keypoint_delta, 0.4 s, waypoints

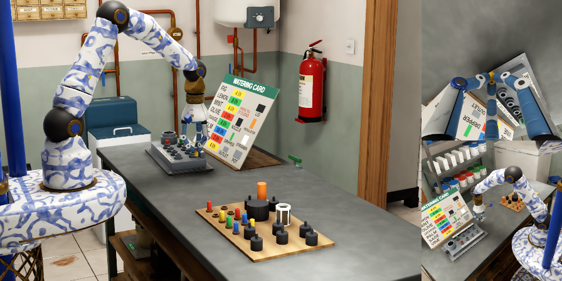R -56 524 1929, 0 100 0, -72 0 69, 7, tips 0 -12 146, 10 6 146, -10 6 146. Base. Camera 620, 0 25 97, 100 2 0

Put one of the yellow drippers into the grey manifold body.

R470497612495499507505499497t500508496i490494494m509495494 B500500500
